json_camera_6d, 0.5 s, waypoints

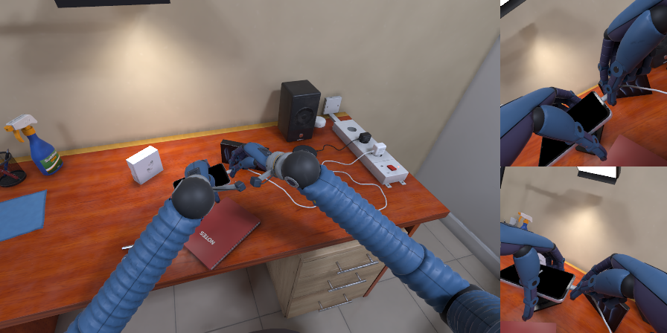R -47 18 765, -56 47 68, -33 -88 33, 0, tips 18 39 143, 15 59 143, 7 36 69, -9 36 57. L -111 59 771, 14 39 91, 39 83 -41, 68, tips 13 0 145, 22 -87 141, 6 -78 140, -11 -83 137. Camera 667, 1 -75 -66
{"right": {"position": [-0.047, 0.018, 0.765], "rotation": [-0.757, 0.046, -0.652, -0.335, -0.884, 0.327], "gripper": 0.000, "thumb": [0.018, 0.039, 0.143], "index": [0.015, 0.059, 0.143], "middle": [0.007, 0.036, 0.069], "ring": [-0.009, 0.036, 0.057]}, "left": {"position": [-0.111, 0.059, 0.771], "rotation": [0.911, -0.411, 0.033, 0.387, 0.826, -0.411], "gripper": 0.068, "thumb": [0.013, 0.000, 0.145], "index": [0.022, -0.087, 0.141], "middle": [0.006, -0.078, 0.140], "ring": [-0.011, -0.083, 0.137]}}

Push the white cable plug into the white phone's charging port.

{"right": {"position": [-0.045, 0.017, 0.766], "rotation": [-0.757, 0.045, -0.652, -0.335, -0.884, 0.327], "gripper": 0.000, "thumb": [0.022, 0.078, 0.133], "index": [0.021, 0.019, 0.120], "middle": [0.007, 0.037, 0.067], "ring": [-0.009, 0.036, 0.057]}, "left": {"position": [-0.111, 0.058, 0.771], "rotation": [0.913, -0.406, 0.036, 0.384, 0.828, -0.410], "gripper": 0.052, "thumb": [0.014, -0.032, 0.147], "index": [0.021, -0.062, 0.138], "middle": [0.006, -0.072, 0.139], "ring": [-0.010, -0.077, 0.136]}}
